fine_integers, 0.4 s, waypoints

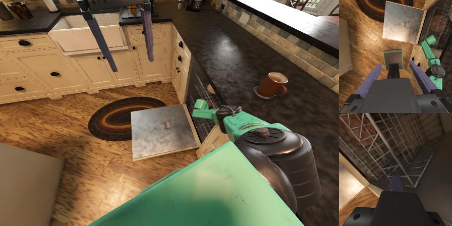R 361 -551 633, -24 -63 -74, -74 -38 56, 0. L 386 -73 1209, 0 0 -100, 0 -100 0, 80. Camera 119 -33 1362, 50 -26 -83, -46 -89 0
36109,-55117,63294,21380,-11105,1064,0,38566,-7264,120884,-31414,-13,50,8000

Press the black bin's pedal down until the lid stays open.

35040,-56581,63533,21115,-11156,939,0,38426,-7271,120935,-31412,-13,15,8000
